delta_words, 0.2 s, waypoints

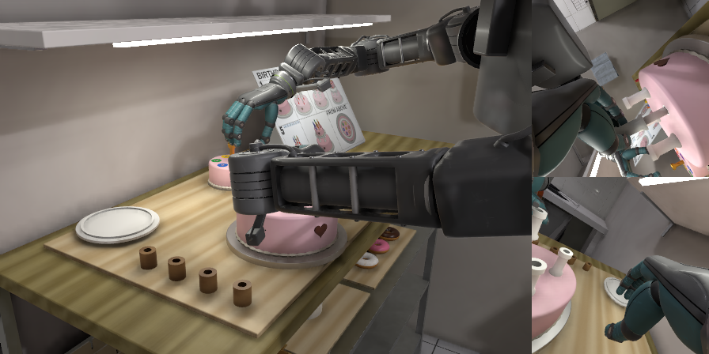R -36 271 956, -27 94 -22, -74 -35 -57, 50, tips 15 15 125, 21 79 126, 4 80 125, -12 80 122. L 34 256 751, -30 19 94, -95 -2 -30, 15, tips 15 -33 124, 21 -61 126, 4 -64 125, -13 -56 122. Base. Camera 1288, 0 34 94, 100 0 0

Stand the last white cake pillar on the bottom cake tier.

R right 0t500500500i500500500m500499500 L down 14 tipaway 0 close 14t502481494i500513495m500507497r500500500
